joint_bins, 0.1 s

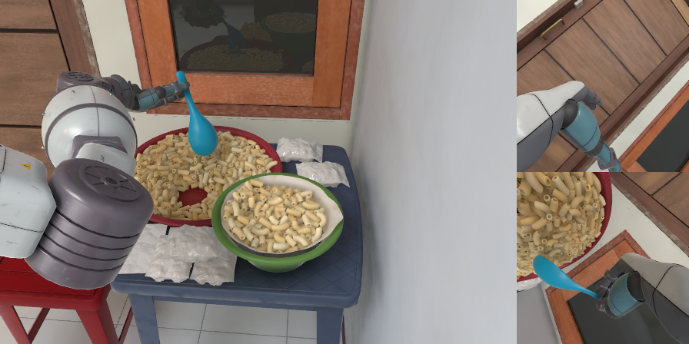R joints 43 51 -38 99 -20 -57 -36, 780 -524 868, 52 -85 5, 72 40 -56, 0, tips 21 45 153, 33 66 154, 10 66 155. L joints 17 32 -24 112 69 11 33, 638 102 895, 51 -86 -2, -83 -48 -28, 119, tips 21 13 152, 30 -130 154, 6 -130 154. Torso joints 481. Camera -152 -801 1351, 79 8 -61, 9 -100 -2

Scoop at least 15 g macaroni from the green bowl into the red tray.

120 134 137 136 126 127 143 0 128 128 128 128 128 128 128 128 128 128 128 128 128 128 128 128 255 128 128 128 128 128 128 128 128 128 128
